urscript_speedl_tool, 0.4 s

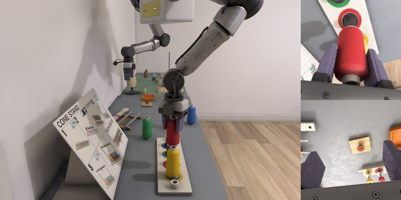R -152 286 1527, 0 100 0, 14 0 99, 94. L 79 324 750, 0 100 0, 83 0 -55, 43. Base. Camera 497, 0 29 96, 100 1 0

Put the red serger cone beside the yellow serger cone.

speedl(in_tool([0.000, 0.000, 0.000, 0.00, 0.00, 0.00]), a=5) # right
rq_move(0) # right
speedl(in_tool([0.000, -0.004, 0.021, 0.00, 0.00, 0.00]), a=5) # left
rq_move(152) # left
set_base([0.000, 0.000, 0.000])
